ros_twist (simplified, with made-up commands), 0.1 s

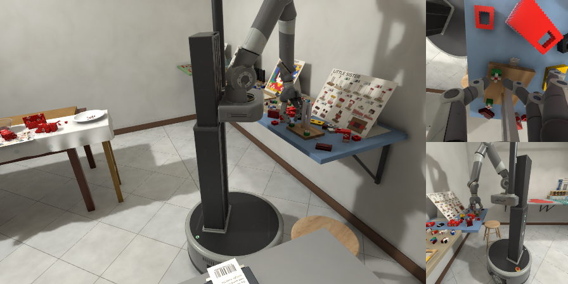R 321 203 845, 16 -19 -97, 77 64 0, 26, tips 0 -27 176, 30 109 170, 0 22 178, -30 95 176. Base. Camera 182 -1232 1427, -19 87 -45, 98 18 -7

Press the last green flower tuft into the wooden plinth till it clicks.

twist: {linear: {x: 0.045, y: 0.113, z: 0.076}, angular: {x: 0.02, y: 0.09, z: 0.37}}
gripper: {position: 0.034}
thumb: {thumb_x: 0.000, thumb_y: 0.000, thumb_z: 0.000}
index: {index_x: 0.000, index_y: 0.012, index_z: -0.010}
middle: {middle_x: 0.000, middle_y: 0.000, middle_z: 0.000}
ring: {ring_x: 0.000, ring_y: 0.055, ring_z: -0.041}
cmd_vel: {linear: {x: 0.000, y: 0.000}, angular: {z: 0.00}}
